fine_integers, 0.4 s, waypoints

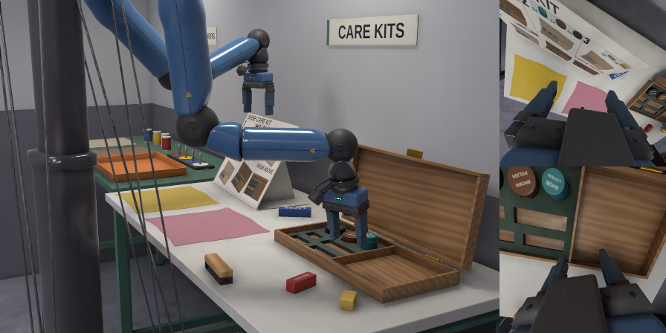R 347 -469 87, 19 2 -98, 11 -99 0, 62. L 623 138 312, 0 0 -100, 0 -100 0, 94. Base. Camera -696 -1292 525, 65 73 -20, 74 -67 0
34710,-46878,8739,-31156,-1653,-2971,6165,62322,13774,31176,31411,1,-8,9400,0,0,0

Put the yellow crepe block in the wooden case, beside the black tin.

22303,-56930,8610,-30484,-7343,-387,6165,62307,13762,31184,31417,1,-3,9400,4,3,1
